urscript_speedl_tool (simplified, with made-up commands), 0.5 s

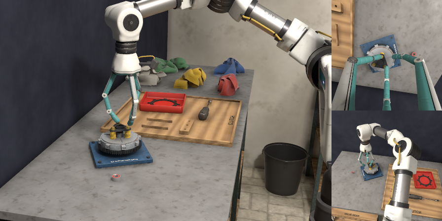R -106 482 1263, 0 100 0, -52 0 -85, 37, tips 0 -25 200, 21 12 199, -22 13 200. Base. Camera 609, 1 34 94, 100 -2 0

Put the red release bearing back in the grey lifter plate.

speedl(in_tool([0.036, 0.138, 0.000, 0.00, 0.01, -1.85]), a=5)
rq_move(200)
set_thumb([0.000, 0.000, 0.000])
set_index([0.000, 0.000, 0.000])
set_middle([0.000, 0.000, 0.000])
set_base([0.000, 0.000, 0.000])
